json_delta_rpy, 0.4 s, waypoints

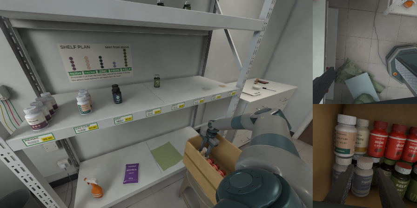R 357 -745 350, 3 15 -99, -97 25 1, 47. L 504 549 1105, 0 0 -100, 0 -100 0, 128. Base. Head -40 28. Camera 123 -60 1107, 68 -57 -46, -64 -77 0

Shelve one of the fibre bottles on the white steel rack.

{"right": {"position": {"x": 2.6, "y": 8.9, "z": -74.4}, "rotation": {"roll": -0.5, "pitch": -0.3, "yaw": -0.4}}, "left": {"position": {"x": -0.4, "y": 0.2, "z": 0.1}, "rotation": {"roll": 0.0, "pitch": -0.1, "yaw": 0.0}}, "base": {"forward": -0.1, "left": -0.1, "turn_left": 0.0}}
